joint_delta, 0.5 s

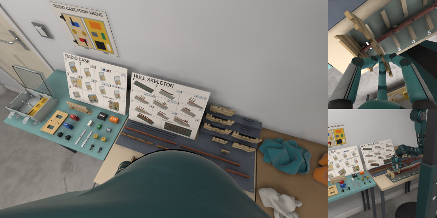R joints -81 -23 135 -34 -95 -129, 165 151 900, -2 -11 -99, -94 -34 5, 6, tips 0 -10 151, 11 6 153, -9 5 151. Torso joints 761. Base. Camera 98 11 1642, 52 9 -85, 16 -99 0

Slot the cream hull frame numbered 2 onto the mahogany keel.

R473478480476541553494t500505498i487493493m506496497 B500500500
